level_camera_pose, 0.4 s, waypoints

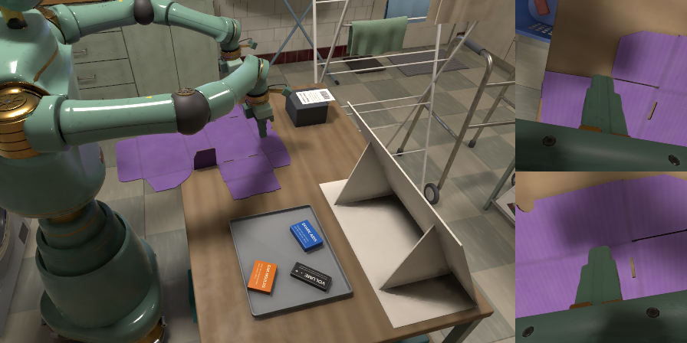R 14 669 901, 12 99 4, 33 0 -94, 0. L -72 663 1161, 13 99 4, 31 0 -95, 0. Base. Camera 726, 0 68 74, 100 0 0
R503667475512599504533500406000 L482666540513599504531500405000 B500500500

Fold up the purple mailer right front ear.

R509679479517598506533500406000 L488678542517598506531500405000
